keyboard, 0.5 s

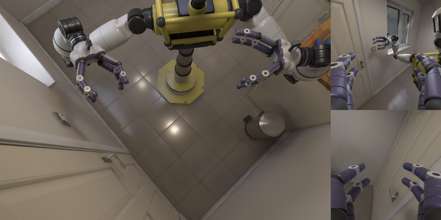R -271 837 304, 52 16 -84, -75 -39 -54, 127, tips 29 -82 234, 29 71 234, -29 71 234, -29 -71 234. L 328 795 429, -100 7 1, 1 4 100, 202, tips 29 117 235, 29 -117 234, -29 -117 234, -29 117 234. Camera 2232, -1 97 24, 100 1 0

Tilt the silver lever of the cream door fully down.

R> a8 f92 s76 i2 e4 j8 x41 thumb 0 18 0 index 0 -18 0 middle 0 -18 0 ring 0 18 0
